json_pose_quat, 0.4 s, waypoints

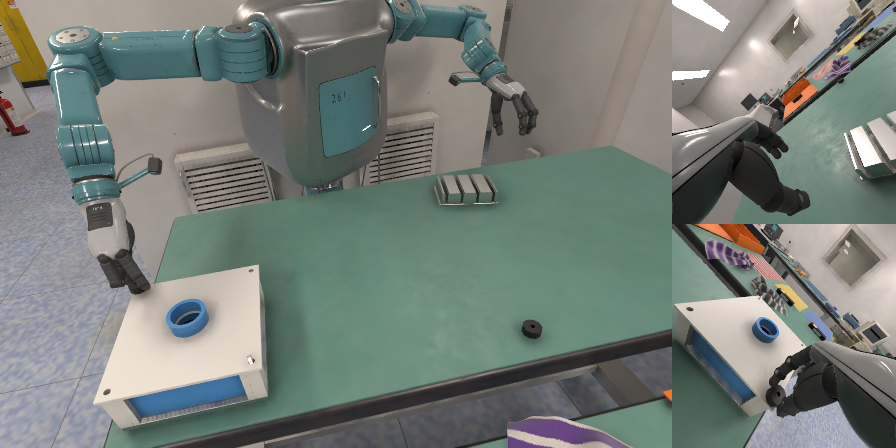R 253 -619 107, 0 0 -100, 89 -45 1, 2, tips 0 34 125, 29 58 126, 7 45 71. L 461 239 132, 32 -11 -94, -88 33 -34, 61, tips 15 -9 125, 21 -85 125, 4 -85 125. Base. Camera 819 -666 503, -62 53 -57, 69 72 -8
{"right": {"position": [0.253, -0.619, 0.107], "rotation": [0.003, 0.853, 0.523, 0.001], "gripper": 0.002, "thumb": [0.000, 0.034, 0.125], "index": [0.029, 0.058, 0.126], "middle": [0.007, 0.045, 0.071]}, "left": {"position": [0.461, 0.239, 0.132], "rotation": [0.099, -0.562, 0.810, -0.139], "gripper": 0.061, "thumb": [0.015, -0.009, 0.125], "index": [0.021, -0.085, 0.125], "middle": [0.004, -0.085, 0.125]}, "base": [0.000, 0.000, 0.000]}

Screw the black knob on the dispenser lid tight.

{"right": {"rotation": [0.000, 0.855, 0.519, 0.004], "gripper": 0.000, "thumb": [0.012, 0.037, 0.124], "index": [0.022, 0.056, 0.124], "middle": [0.007, 0.044, 0.070]}, "left": {"position": [0.461, 0.239, 0.131], "rotation": [0.095, -0.559, 0.812, -0.136]}}
